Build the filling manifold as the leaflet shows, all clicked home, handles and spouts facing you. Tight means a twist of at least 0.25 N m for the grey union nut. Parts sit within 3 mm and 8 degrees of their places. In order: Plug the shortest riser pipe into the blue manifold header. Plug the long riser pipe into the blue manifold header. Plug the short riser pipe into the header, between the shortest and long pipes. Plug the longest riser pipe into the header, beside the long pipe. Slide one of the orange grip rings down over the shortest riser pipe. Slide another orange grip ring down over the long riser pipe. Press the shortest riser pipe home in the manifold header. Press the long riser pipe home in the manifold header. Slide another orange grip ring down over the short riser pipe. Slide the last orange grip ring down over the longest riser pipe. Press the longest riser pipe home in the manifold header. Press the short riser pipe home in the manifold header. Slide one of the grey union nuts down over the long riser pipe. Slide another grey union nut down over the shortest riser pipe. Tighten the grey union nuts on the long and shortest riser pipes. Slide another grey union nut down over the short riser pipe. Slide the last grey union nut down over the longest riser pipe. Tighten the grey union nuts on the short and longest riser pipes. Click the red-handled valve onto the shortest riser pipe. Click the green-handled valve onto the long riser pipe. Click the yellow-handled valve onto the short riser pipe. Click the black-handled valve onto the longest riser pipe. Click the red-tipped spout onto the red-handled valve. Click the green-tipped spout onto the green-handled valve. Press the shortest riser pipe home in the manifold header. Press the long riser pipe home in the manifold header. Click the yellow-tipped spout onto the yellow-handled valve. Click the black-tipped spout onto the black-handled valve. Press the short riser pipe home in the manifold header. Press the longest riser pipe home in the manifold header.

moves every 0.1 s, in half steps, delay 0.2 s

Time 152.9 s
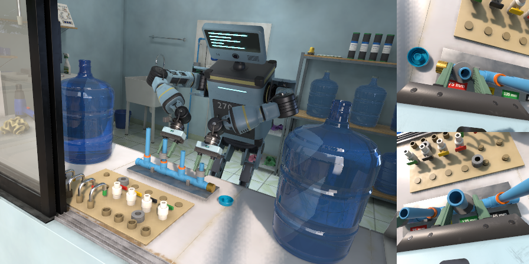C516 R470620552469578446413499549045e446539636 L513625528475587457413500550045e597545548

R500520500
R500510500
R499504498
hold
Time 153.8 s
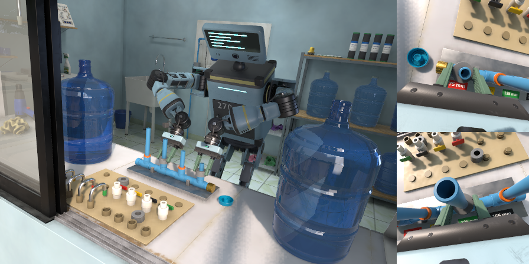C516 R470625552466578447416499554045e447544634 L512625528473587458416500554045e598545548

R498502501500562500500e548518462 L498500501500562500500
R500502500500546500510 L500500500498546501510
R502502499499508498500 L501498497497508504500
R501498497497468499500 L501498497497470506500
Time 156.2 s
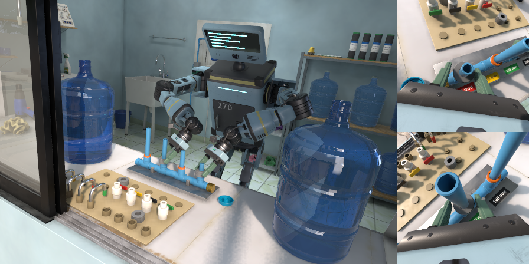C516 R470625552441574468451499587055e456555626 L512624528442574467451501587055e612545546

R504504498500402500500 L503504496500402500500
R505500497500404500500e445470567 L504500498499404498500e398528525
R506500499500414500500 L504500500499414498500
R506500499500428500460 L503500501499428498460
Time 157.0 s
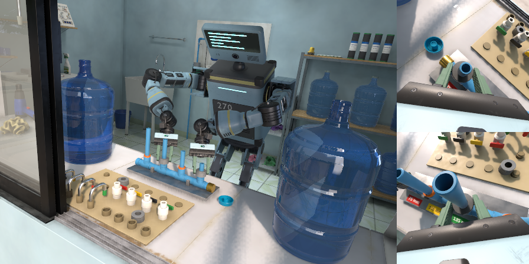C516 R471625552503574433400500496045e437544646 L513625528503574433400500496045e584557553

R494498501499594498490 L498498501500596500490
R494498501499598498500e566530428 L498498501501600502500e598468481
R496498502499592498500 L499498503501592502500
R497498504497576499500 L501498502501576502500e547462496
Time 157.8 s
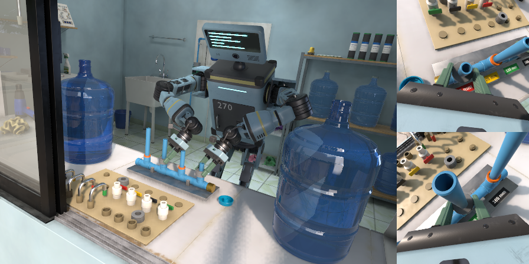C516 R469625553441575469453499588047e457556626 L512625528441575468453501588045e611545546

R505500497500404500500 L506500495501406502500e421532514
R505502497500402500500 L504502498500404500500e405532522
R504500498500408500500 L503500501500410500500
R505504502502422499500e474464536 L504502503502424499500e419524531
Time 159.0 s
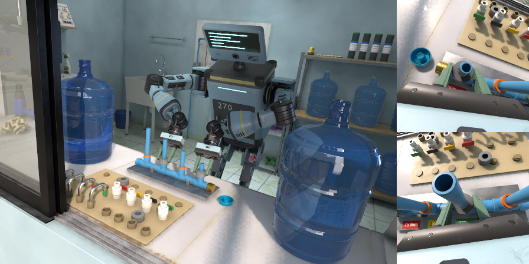C516 R470625552470575441411500545044e442552639 L513625528470574440411501545045e599553548

R499500503500558500511 L500498500501556502510
R500500500500506500500 L502498499501506502500
R501500497500456500500 L504496498501458502500
R501500497500424500500e437474553 L502500499500424500500e458538506
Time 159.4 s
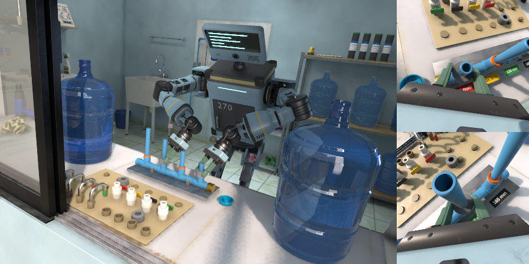C516 R469625553441575469453500588051e456557626 L512625528442575468453501588053e611545546

R503498496500408500500 L501500497497408499500
R503500496500404500500e434470572 L501500497497404499500e406530519
R504502498500406500500 L504500498500406500500
R505500497499416498500e466464547 L504500500500418500500
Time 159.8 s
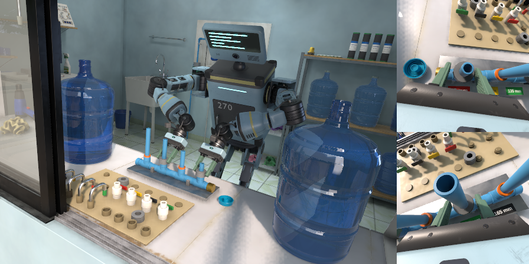C516 R470625552463575444416499555055e445552637 L513625527463574444416500555055e603552547

R506500499499430498500 L505502502499432498500
R504498498500458500500 L503500501499458498500
hold
hold
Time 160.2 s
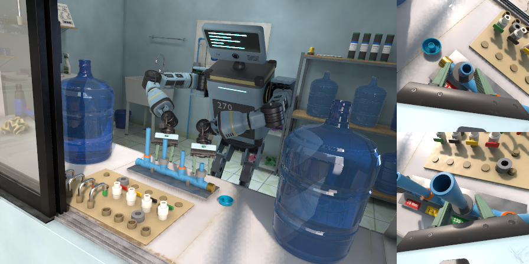C516 R471625552503574433400500495055e437545647 L514625527503574433400500495055e585558553

hold
hold
L500500500500500500500
L500500500
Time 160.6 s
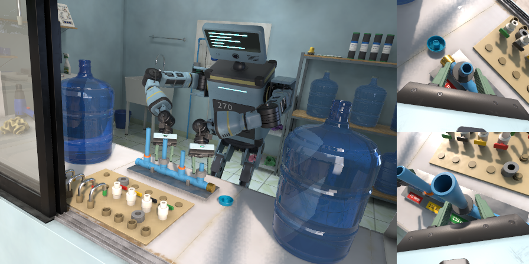C516 R471625552507574434401500489055e437543647 L514625528508574433401500489055e583559554

R498500501
hold
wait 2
R499500498500526500460 L497500499500528500460e527484486
R497500499499556498460e506540490 L496500500501558502460
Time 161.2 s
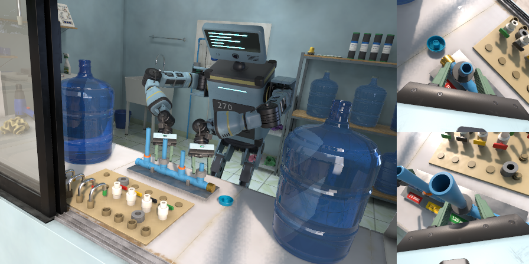C516 R471625552507574434401500489055e437543647 L514625528508574433401500489055e583559554

R498500501499576498460 L497500499501576502460
R493500499500590500490e542536447 L497500499501588502490e594472472
R494500501500596500490 L498498501501594502490
R495500503500596500490e571528428 L499498503501594502490e588468484
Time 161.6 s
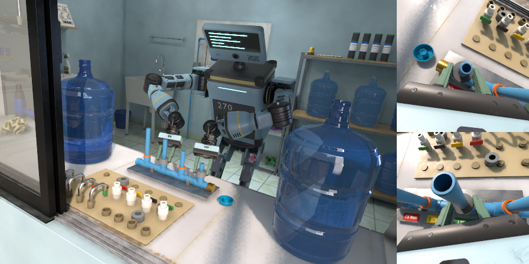C516 R470625552478575437406500534045e439550644 L513625528477574437406500534045e593556549

R496500502500586500500 L499498503501584502500
R499500503500566500510 L501498502501566502510
R500500500498516501500 L502498499501518502500
R501500497498464501500e469482523 L504498495501464502500e491520500
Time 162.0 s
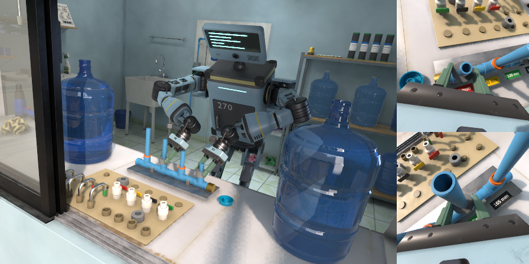C516 R469625553443575466448500585047e453557629 L512625528443575465448501585045e611549546

R498500496500428500500 L502500499500428500500
R501500497500408500500e428470569 L501498497500408500500e429534510
R503500496500402500500 L503500496500402500500
R505500497500402500500e444468570 L503500496499402498500e397528526
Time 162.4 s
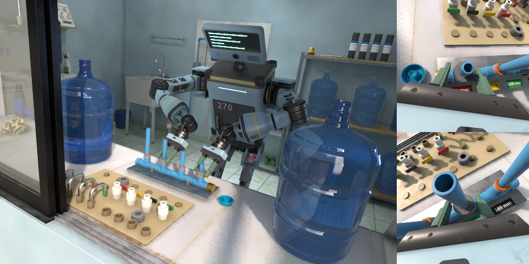C516 R470625552456574449424500565055e449555632 L513625528456575450425500566055e609551546

R506500499500412500500 L504502500501412497500
R506500499500428500460 L503500501499428498460
R504500498499472498460 L503502501500472500460
R499498498499524498460e503512494 L500500500500524500460e523488488
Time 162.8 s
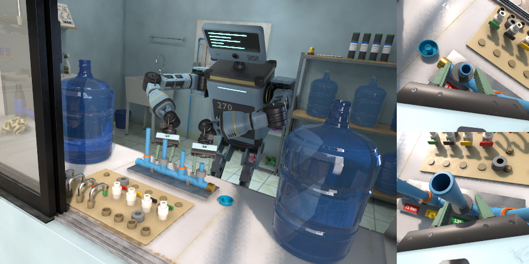C516 R470626552498574433400500503055e437548646 L513625527498575433400500503055e589557551

R493498499500564500460 L497498499498564501460
R493498499500586500490e536536452 L497498499498584501490e590472469
R493498499499596498490 L497498499500594500490
R494498501499598498490e568528427 L498498501501598502490e595466483
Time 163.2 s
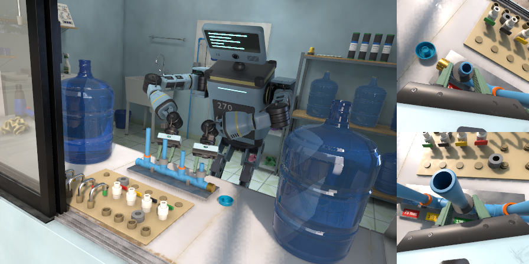C516 R471626552482574436404500527045e438550645 L513625528482574436404500527045e592557550

R495498503499590498500 L499498503499590503500
R496498502499576498500 L501498502499576503500
R498498501499540498510 L503498501501540502510
R501498497500486500500e487490509 L504498498501484502500e500506500
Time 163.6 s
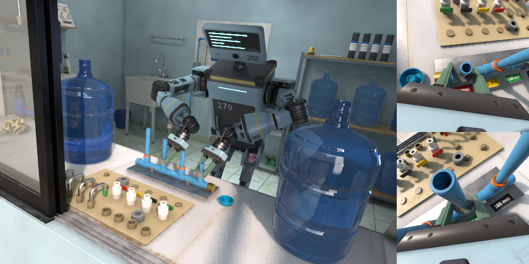C516 R469626553445574462443500582045e452557630 L512625528445575462444500583045e610550546

R500498496500442500500 L504498495500440500500
R501500497499414498500e428472564 L502500499500416500500e443538507
R503500496499404498500 L501500497500406500500
R505500497500402500500e438470572 L504500498500404500500e402530524
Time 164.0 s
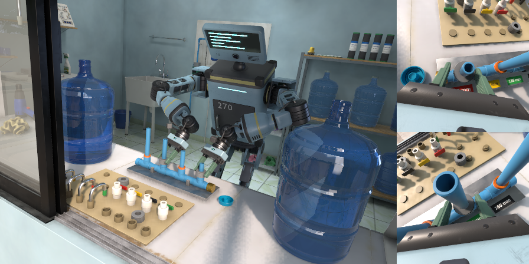C516 R470626552453574453429500571055e451557631 L513625528453575453429500570055e610551546

R506502499500408500500 L504500500499408498500
R506500499499422498500e474460536 L503500501499424498500
R504502500499450498460 L504502503499452498460
R502498499500504500460 L500498500500502500460
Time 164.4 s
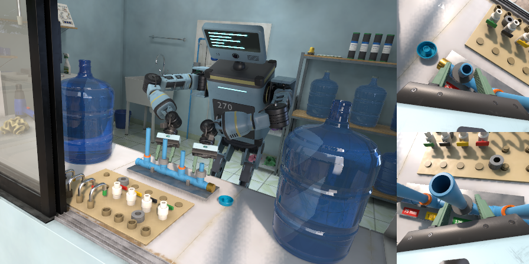C516 R470626552494575434400500508055e438550646 L513625527494575434400500508055e591558550

R500500500500552500460 L497500499500550500460e552478478
R493500499500580500490e526538464 L496500497498580501490
R493500499500590500490 L497500499499592503490
R494500501500596500490e561530430 L497498499501596502490e599470478
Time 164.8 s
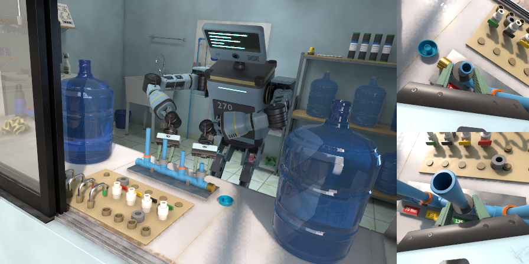C516 R471626552487575435402500521045e437550646 L513625528487574435402500521045e590558551

R495500503499598498500 L498498501501596502500
R496500502499584498500 L498498501501582502500e559462492
R499500503500558500510 L500498500501558502510
R500498500498508501500e508498494 L502498499501508502500
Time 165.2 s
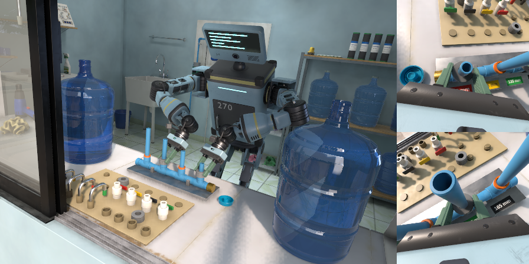C516 R469626553447575460439500579045e450557632 L512625528447575460440500580045e610552546

R503498496497456499500e461480529 L503498496501456502500
R500500496499424498500 L502500499500424500500e454538506
R501502497500408500500 L504500498499408498500
R503500496500404500500e433472575 L501500497500402500500e405530520
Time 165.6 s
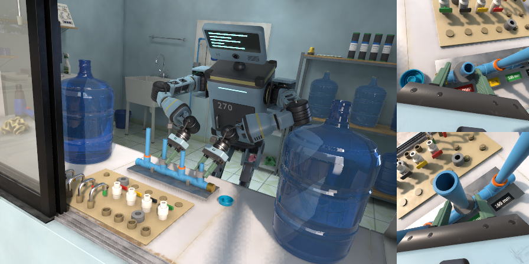C516 R470626552450574456434500575055e452558630 L513626528450575456434500575055e612551546

R505502497500406500500 L504502498500404500500
R506498499500416500500e464462548 L504500500499418498500
R505500502500432500460 L504502503499436498460
R502498499500482500460 L501500502500482500460
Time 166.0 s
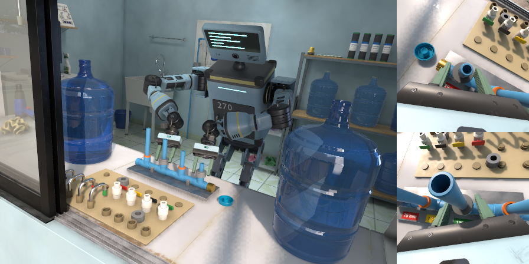C516 R470626552491575434401500514055e438552645 L513625527490575434401499514055e594558550

R496500497499536498460e507522492 L498498501500534500460e533482485
R492500497499572498490 L497498499500572500490
R493500499500592500490e541538445 L496498500500592500490e596470468
R493500499499598498490 L496498502498598501490
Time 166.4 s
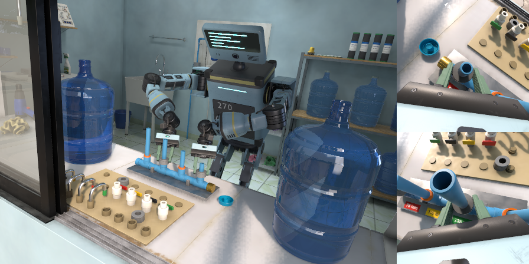C516 R471626552491574434401500514045e437550647 L513625527490575434401500514044e589559551

R494500501499598498500e572530425 L499498503498598501500e593466484
R495500503499590498500 L499498503499588503500
R496500502499570498510 L502498504501568502510
R498500501498524501500 L503498501500524500500
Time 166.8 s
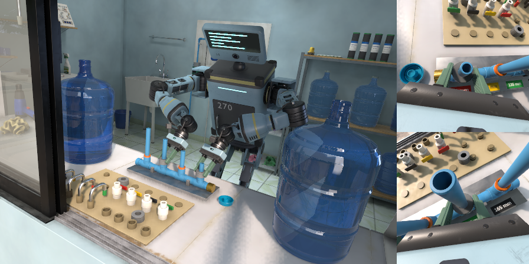C516 R470626553449575457435500576045e449558633 L512626528449575457436500577044e609553546

R501500497498470501500e473486521 L504496498500470500500e494514501
R501498497499432498500 L500500500500432500500
R503498496499410498500e427470567 L501500497500412500500e433536510
R503502496500404500500 L503502496500404500500
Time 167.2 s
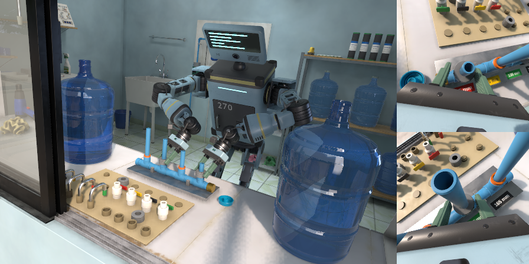C516 R470626552448574458438500578055e453559629 L512625528448575459438500578054e613551546

R505502497500404500500e444468570 L504500495497404499500e400528525
R506500499500412500500 L504500500499412498500
R506498499500426500500 L503498501499428498500
R504500500499450498500e492464511 L504502503499452498500
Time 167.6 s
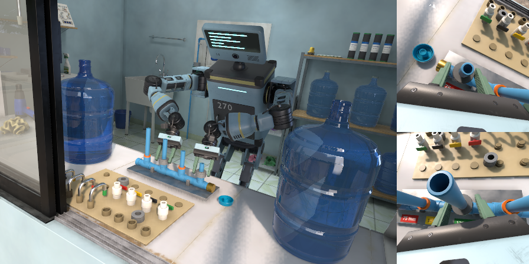C516 R470626552488575434402500518055e439553644 L513625527488574434402500518054e595558549

L503500501500478500500
R502500499500496500500
hold
hold
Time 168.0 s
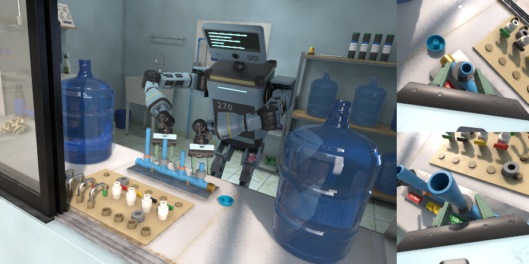C516 R471626552508574433401500488055e436546648 L514625527508574434401500488054e584562554

R496500502502528499460 L496500500500530500460e528488485
R494500501502560499460 L495500498499560498460
R496498500500580500460e526542464 L496500497498580501460e583472469
R496498500500594500500 L495500498501592502490
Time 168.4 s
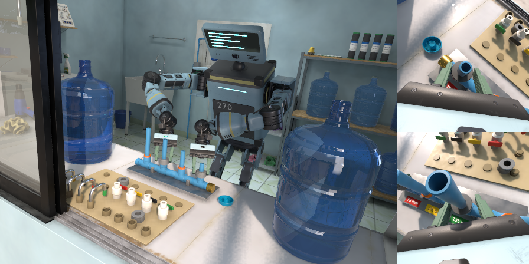C516 R470626552498575434400501503055e436548648 L513625528498574433400500504045e586561553

R492498502499600503460e563532427 L496498500500598500490e600468475
R492500502499598503490e573528424 L496498502498598501490
R495500503500584500490e571524437 L498498501501582502500
R496500502500562500510 L501498502501560502510
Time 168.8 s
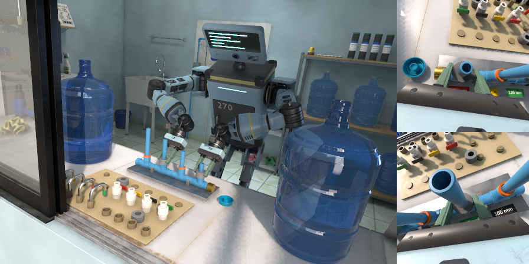C516 R470626552456575451426500567045e445557637 L512626528455575451426501568045e605555547

R497498499501512502500 L502498499501512502500
R501500497501460502500 L503498496500460500500e488522502
R498500496498426501500 L501500497500426500500
R501500497499408498500e424470571 L500498496500408500500e427536511
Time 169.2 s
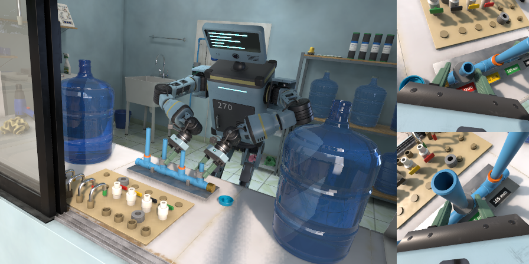C516 R469626552443575465447499585055e455561628 L512626528444575465447500585055e614550546

R504500498502402499500 L503502496500402500500
R505500497500400500500e444464570 L505500497497400499500e393530528
R505500497499412498500 L504500500499412498500
R506498499499432498460 L503500501499432498460
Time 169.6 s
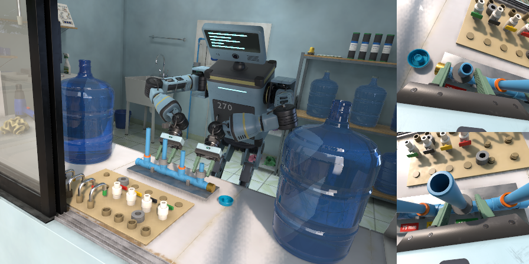C516 R470626552478575437405499532055e441555642 L513626527478575437405500532055e600558548

R502500499500482500460 L503502501500480500460
R497500499500536500460e508520489 L500500500500534500460e535484484
R490500498500572500490 L496498500500572500490
R491498500500590500490e541536445 L496498500500592500490e598470467
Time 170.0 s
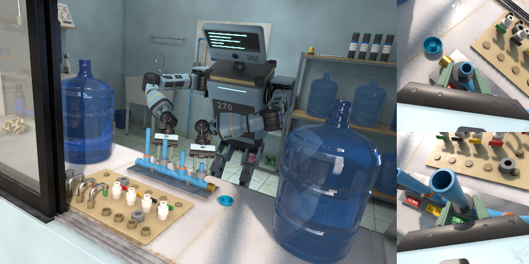C516 R471626552499575434400500501044e436550648 L513626527499574433400501502044e586562553

R491498500500598500490e560530429 L496498502501598502490
R492498502500600500500e573528424 L497498504501598502500
R495498503500588500500e572524434 L499498503501586502500
R495498503500570500511 L501498502501570502511
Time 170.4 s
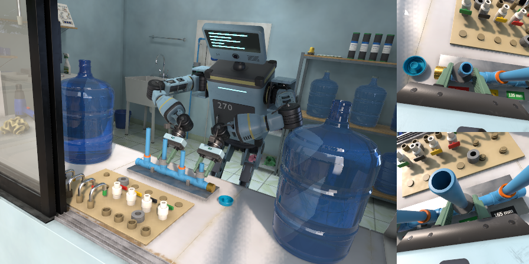C516 R470626552457575449423500564044e444557638 L512626528457575449424501565044e604556547

R498498501500522500500 L503498501501524502500
R499498498500470500500 L504498498501470502500e494516501
R501502497500432500500e440478549 L500500500500432500500
R500500496498410501500 L501498497500410500500
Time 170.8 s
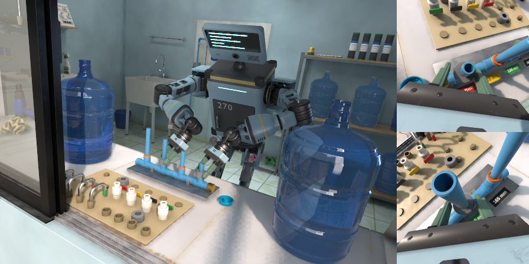C516 R469626552443575466448500586055e455561628 L512626528443575466449500586055e614550546

R503500496500402500500e429468577 L503500496500402500500e408532518
R507502496502400499500 L504500495499402498500
R508500498499410498500e460462552 L504500500499412498500
R507502501499426498460e477458530 L504502503499428498460
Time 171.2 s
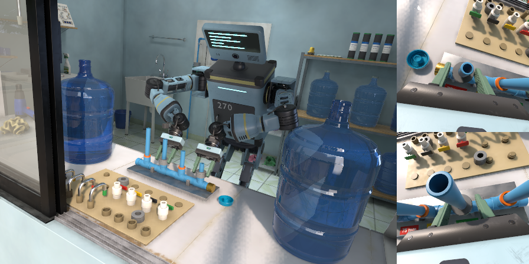C516 R470626552476575438406499535055e441556641 L512626527476574437406500535055e601558548

R502498499500470500460 L503498501499470498460
R497498499500526500460 L500500500500526500460
R492498497500566500490 L496500500500566500490e569476471
R491498500500588500490e539536449 L496500500500588500490
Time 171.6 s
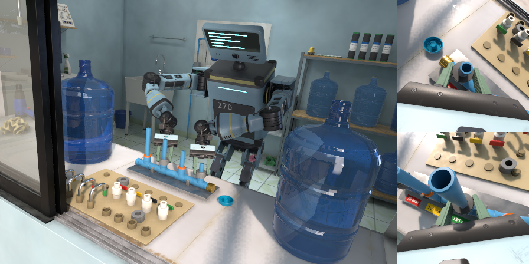C516 R471626552501575434400500499045e436549648 L513626527501574433400501500045e586562553

R491498500500598500490e556532430 L496498502501598502490
R492498502498600501500e570530426 L496498502501598502500
R493498504498590501500e572526431 L499498503501590502500
R495498503498574501500e565522446 L499498503501576502500
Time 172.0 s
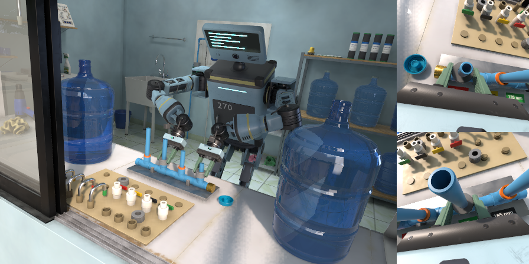C516 R470627552459575448421500561045e444558639 L512626528459575447421501562045e604557547

R496498502498534501510 L503498501501534502510
R497498499498480501500 L504498498500480500500
R500498496500438500500 L504498495500438500500e471532504
R504502495500412500500e429472564 L502500499500414500500
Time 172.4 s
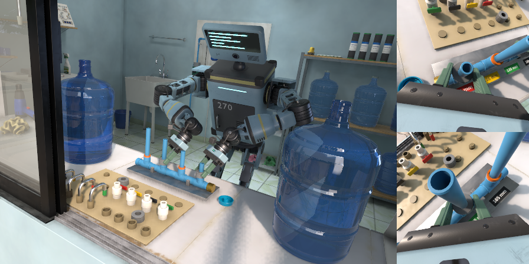C516 R469626553442575467451500587054e456562628 L512626528443575467450501587053e614551546

R504500495500402500500 L503500496498404501500
R506502499500398500500e436468576 L504500498498400501500e398534525
R507502501499406498500 L504500500499408498500
R507500501501422497500 L503500501499424498500
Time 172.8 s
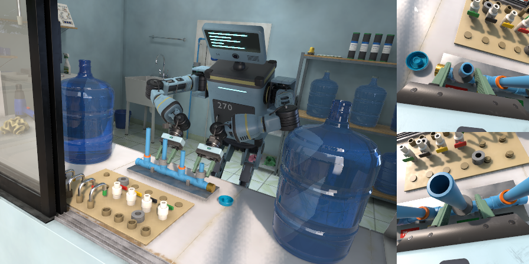C516 R470626552474575439408499539055e442557640 L513626527474574438408500538055e602558548

R506500499500458500460 L503502501500460500460
R502498499500512500460e503506494 L500500500500514500460e514490493
R494500501500560500460 L499500498500560500460
R491500500500586500490e533538456 L496500500500586500490e589472468
